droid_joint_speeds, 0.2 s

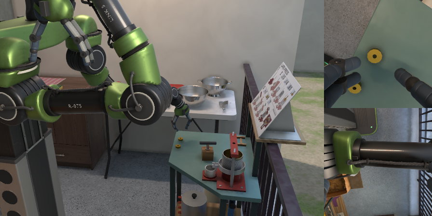R joints 6 91 122 4 108 -3, 237 -243 1570, 0 0 -100, 100 0 0, 126, tips 0 -75 146, 12 74 147, -12 74 147. L joints 64 31 61 27 -61 135, 397 761 886, 0 0 -100, 90 43 0, 44, tips 0 31 145, 12 -31 146, -12 -30 147. Torso joints 699. Base. Camera 631 -930 1762, -19 90 -40, 98 20 -1

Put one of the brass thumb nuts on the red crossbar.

[0.01, 0.00, 0.00, 0.01, 0.00, -0.01, 0.00, 0.000, 0.000, 0.000, 0.000, 0.000, 0.000, 0.000, 0.000, 0.000, 0.02, 0.06, -0.26, 0.07, 0.16, -0.14, 0.65, 0.000, 0.000, 0.000, 0.000, 0.000, 0.000, 0.000, 0.000, 0.000, 0.000, 0.000, 0.000, 0.00]
